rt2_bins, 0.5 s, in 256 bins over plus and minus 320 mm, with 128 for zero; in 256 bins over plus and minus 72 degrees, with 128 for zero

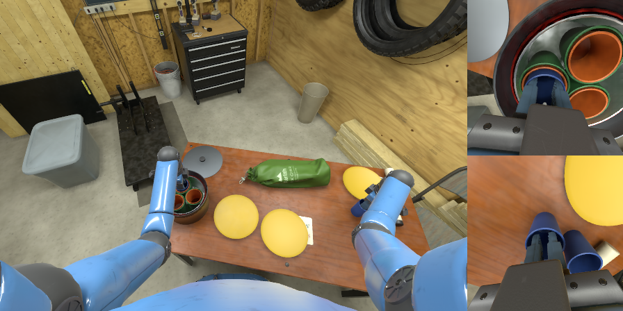R 446 -584 84, 0 0 -100, 55 -84 0, 13. L 531 237 109, -1 -1 -100, -100 -9 1, 26. Base. Head 0 54. Camera 103 0 927, 59 0 -81, 0 -100 0

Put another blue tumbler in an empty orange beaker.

0 128 128 126 128 128 127 176 128 128 124 128 128 128 203 128 128 128 128 128
